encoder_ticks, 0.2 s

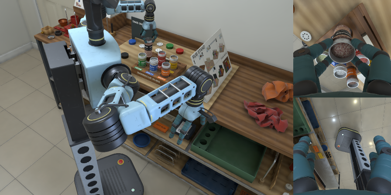R joints 63 129 -46 134 -62 94 -6, 243 -420 314, 0 0 -100, -95 -31 0, 112, tips 19 -66 131, 19 66 131, -19 66 131, -19 -66 131. L joints 91 71 -89 92 -90 92 13, 481 401 203, -1 0 -100, 99 -15 -1, 31, tips 19 23 130, 19 -24 131, -19 -24 131, -19 24 131. Torso joints 784. Base. Camera -139 -856 966, 33 66 -67, 91 -42 2
2765,3517,1528,3574,1339,3115,1983,112,19,-66,131,19,66,131,-19,66,131,-19,-66,131,3085,2854,1032,3098,1028,3096,2196,31,19,23,130,19,-24,131,-19,-24,131,-19,24,131,784,0,0,2048

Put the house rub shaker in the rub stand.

2767,3519,1527,3575,1340,3114,1982,112,19,-66,131,19,66,131,-19,66,131,-19,-66,131,3067,2825,1027,3088,1022,3071,2215,16,19,7,125,19,3,120,-19,3,120,-19,-3,120,784,0,0,2048
